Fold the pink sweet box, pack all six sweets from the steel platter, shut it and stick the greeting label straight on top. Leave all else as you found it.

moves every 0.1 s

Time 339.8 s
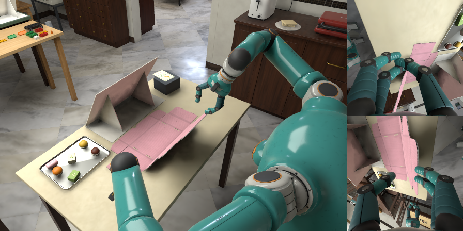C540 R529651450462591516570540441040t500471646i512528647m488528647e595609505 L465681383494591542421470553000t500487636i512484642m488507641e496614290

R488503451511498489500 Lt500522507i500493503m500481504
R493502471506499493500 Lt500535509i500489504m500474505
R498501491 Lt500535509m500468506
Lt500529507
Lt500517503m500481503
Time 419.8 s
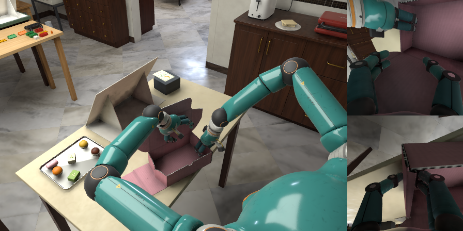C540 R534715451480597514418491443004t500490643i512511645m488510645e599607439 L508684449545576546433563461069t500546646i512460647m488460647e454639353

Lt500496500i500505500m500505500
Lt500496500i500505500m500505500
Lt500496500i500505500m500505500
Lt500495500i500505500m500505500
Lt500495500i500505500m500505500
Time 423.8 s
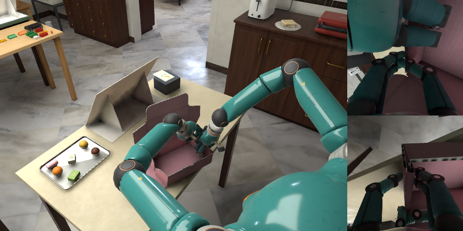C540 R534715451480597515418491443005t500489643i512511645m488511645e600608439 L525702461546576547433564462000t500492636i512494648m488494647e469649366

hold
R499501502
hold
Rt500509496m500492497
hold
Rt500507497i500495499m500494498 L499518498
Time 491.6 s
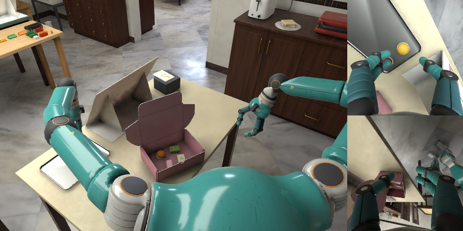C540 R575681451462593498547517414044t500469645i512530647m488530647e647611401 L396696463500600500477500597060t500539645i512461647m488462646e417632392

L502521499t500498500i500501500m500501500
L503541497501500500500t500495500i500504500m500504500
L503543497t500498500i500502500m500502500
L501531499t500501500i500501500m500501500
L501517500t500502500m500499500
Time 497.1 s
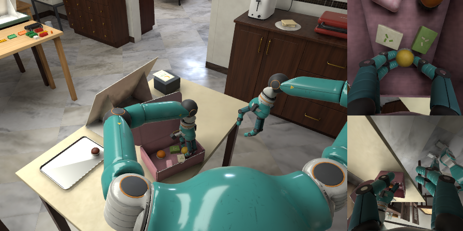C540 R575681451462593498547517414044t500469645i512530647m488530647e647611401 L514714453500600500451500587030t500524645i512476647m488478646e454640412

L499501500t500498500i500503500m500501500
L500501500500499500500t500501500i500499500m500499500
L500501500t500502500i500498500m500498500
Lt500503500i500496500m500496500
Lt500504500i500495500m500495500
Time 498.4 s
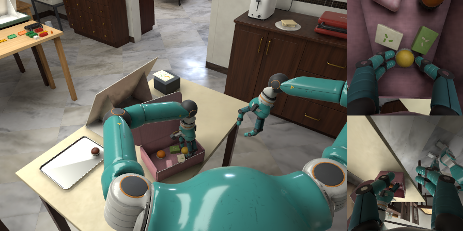C540 R575681451462593498547517414044t500469645i512530647m488530647e647611401 L514714453500600500450500587043t500531645i512470647m488471647e453640412

L500479500
L499459499
L493450496e488469498
L485453492
L472468485500499500500
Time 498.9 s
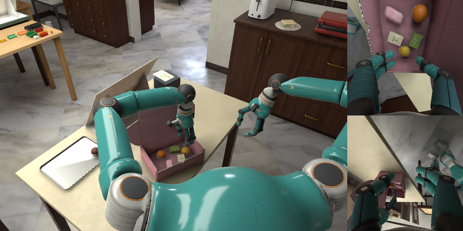C540 R575681451462593498547517414044t500469645i512530647m488530647e647612401 L509693450500600501450499587043t500531645i512470647m488471647e448628411

L461483478500498500500t500503500i500497500m500496500
L455494475499498500500t500509500i500491500m500491500
L454498474m500491500
L454501474499498500500
L454501474
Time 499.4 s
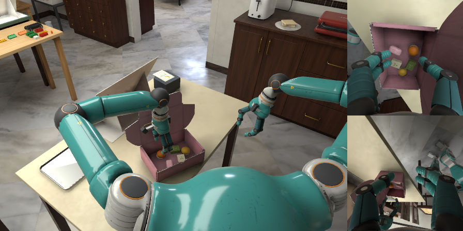C540 R575681451462593498547518414044t500469645i512530647m488530647e647612401 L484690436500600501447499585060t500539645i512462647m488462647e424624398

L453500474499498500500
L453500474e465491460
L454500474499499500500e469489458
L454500476499498500500e473491457
L452500488500498500500e479492461
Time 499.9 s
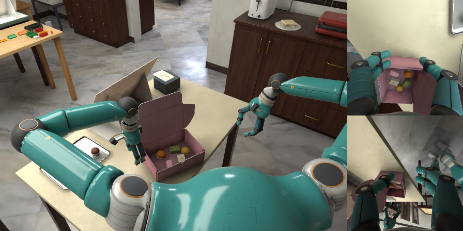C540 R575680451462593498547518414044t500469645i512530647m488530647e648611401 L459690423500600501445500583061t500539645i512461647m488461647e405619375

L451501502500498501500
L453500517
L456500528499498500500
L458500533500498500500
L458501533500498501500
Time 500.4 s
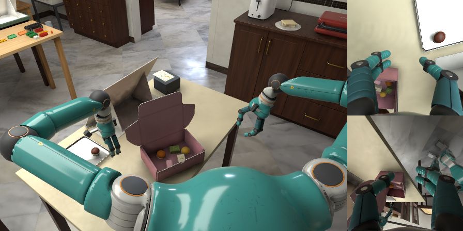C540 R575681451462593498547517414044t500469645i512530647m488530647e647611401 L434690435501600500442500581061t500539645i512461647m488461647e402619368

L457501532500498501500
L458502532
L462511530501499501500
L467521526501498501500
L479517516
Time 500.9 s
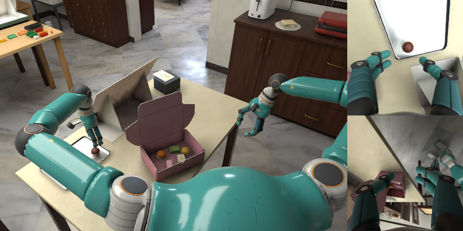C540 R575681451462593498547517414044t500469645i512530647m488530647e647611401 L413696450501600500439501579061t500539645i512461647m488461647e405625376

L493507506e503500505
hold
hold
L499521501t500497500i500503500m500503500
L498540503i500502500m500502500
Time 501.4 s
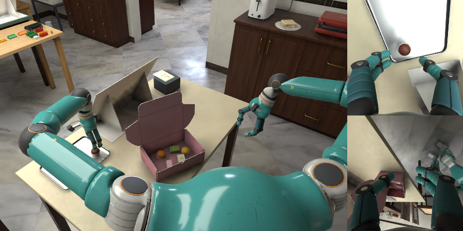C540 R575681451462593498547518414044t500469645i512530647m488530647e647611401 L412700451500600501439500579060t500539645i512462647m488462647e406627378

L498541502t500494499i500505499m500505499
L499530501500500500500t500499500i500501500m500501500
L500517500t500496500i500504500m500504500
Lt500500501i500501500m500501500
Lt500497500i500502500m500502500
Lt500496500i500504500m500504500
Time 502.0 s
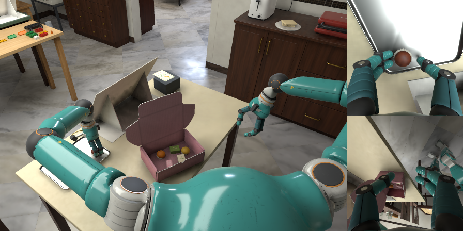C540 R575681451462593498547517414044t500469645i512530647m488530647e647611401 L412714452500600500439500579051t500534646i512466646m488466646e408633381

Lt500488500i500512500m500512500
Lt500488500i500512500
Lt500489500i500512500m500512500
Lt500499500i500501500m500504500
Lt500497499i500502499m500501500
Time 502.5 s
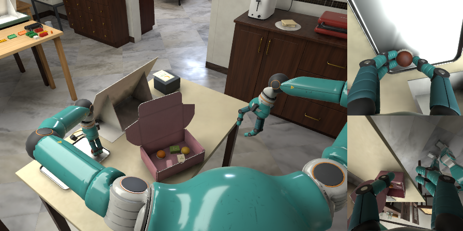C540 R575681451462593498547517414044t500469645i512530647m488530647e647611401 L412714452500600500439500579031t500524646i512476647m488477647e408633381

Lt500493497i500504498m500503498
Lt500489496i500507498m500505498
Lt500490497m500506498
hold
Li500507498
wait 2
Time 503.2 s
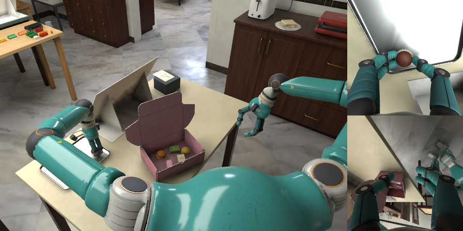C540 R575681451462593498547517414044t500469645i512530647m488530647e647611401 L412714452500600500439500579029t500523645i512476646m488476646e408633381

L501478500
L502456499
L507449495
L515456488500501500500
L526470480499502500500
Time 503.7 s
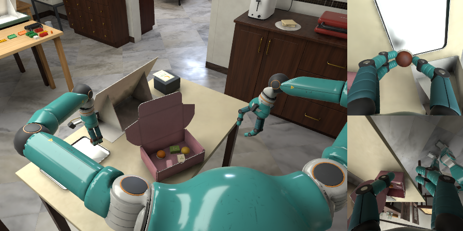C540 R575681451462593498547517414044t500469645i512530647m488530647e647611401 L415694449500600501440499580029t500523645i512476646m488476646e405624376

L535485473499502500500
L540495470500502500500
L541498469500503499500
L541500469499503499500e496492491
L541500468499502499500
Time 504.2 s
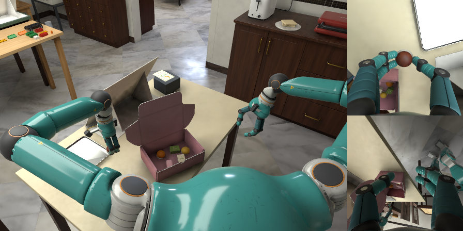C540 R575681451462593498547517414044t500469645i512530647m488530647e647611401 L438690431499600500444499583029t500523645i512476646m488476646e402619368

L542500469499502499500
L543500473499502499500
L545500487500503500500
L547501502500503500500
L547501515499503499500e524505541
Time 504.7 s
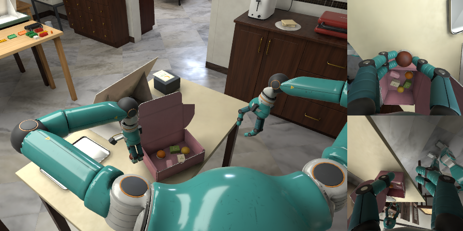C540 R575681451462593498547517414044t500469645i512530647m488530647e647611401 L463691424499600500448499585029t500523645i512476646m488476646e405620375

L546501522499502499500
L543508523500502500500
L537519520500502500500
L523534513
L510545506
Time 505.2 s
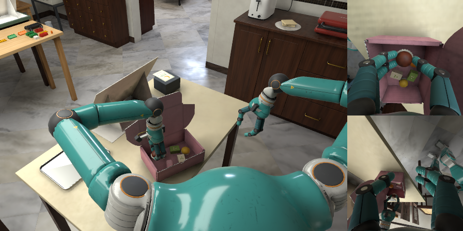C540 R575681451462593498547517414044t500469645i512530647m488530647e647611401 L482702434499600499450500587029t500523645i512476646m488476646e420627394

L503544501501501499500
L501536500
L500521499
Lt500494499i500506499m500505499
Lt500498500i500502500m500502500
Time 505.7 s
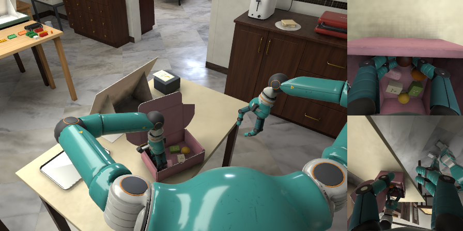C540 R575681451462593498547518414044t500469645i512530647m488530647e647611401 L482714434500600500451500587029t500523645i512476646m488476646e421635396

Lt500501500i500499500m500499500
Lt500502500i500497500m500497500
Lt500503499i500496500m500496500
Lt500504500i500495500m500495500
Lt500503500i500497500m500497500
Lt500503500i500499500
hold
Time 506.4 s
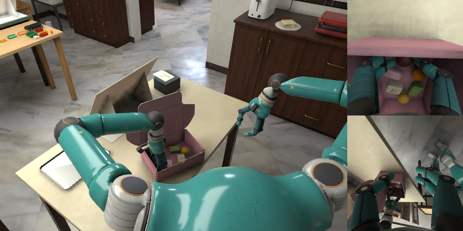C540 R575681451462593498547517414044t500469645i512530647m488530647e647611401 L482714434500600500451500587041t500529645i512471647m488471646e421635396

Lt500502500
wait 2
L500479501
L500459501e498476498
L501451499501500500500
L502453495502500499500
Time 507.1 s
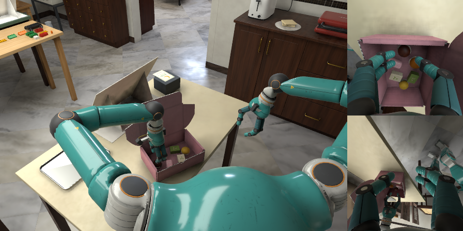C540 R575681451462593498547518414044t500469645i512530647m488530647e647611401 L482700434500600501451499587041t500530645i512471647m488471646e420627395

L506459489506499496500
L510467482510499493500t500501500i500499500m500499500
L512475477512500492500
L513481476513500491500
L514485475513500490500
